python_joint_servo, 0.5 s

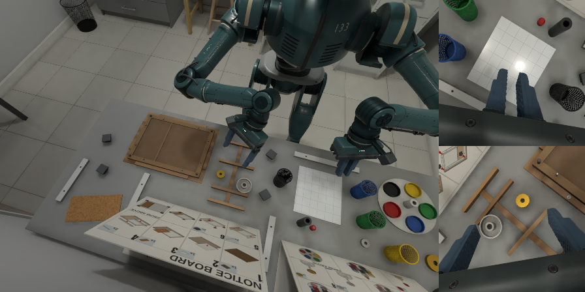R joints 61 29 -62 114 -141 115 101, 481 -147 146, 44 -23 -87, -61 -79 -10, 90. L joints 76 43 -70 118 -118 104 84, 464 184 175, 36 14 -92, 29 -96 -3, 14. Torso joints 352. Base. Camera 779 -126 775, -44 -11 -89, -27 96 1
right.servo_j([1.072, 0.513, -1.074, 1.997, -2.457, 2.005, 1.767])
right.gripper.move(0.090)
left.servo_j([1.327, 0.756, -1.220, 2.066, -2.052, 1.817, 1.459])
left.gripper.move(0.014)
torso.move(0.352)
base.move(0.000, 0.000, 0.000)

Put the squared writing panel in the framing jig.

right.servo_j([1.271, 0.291, -1.267, 1.673, -2.115, 1.940, 2.193])
left.servo_j([1.418, 0.764, -1.367, 1.952, -1.931, 1.789, 1.764])
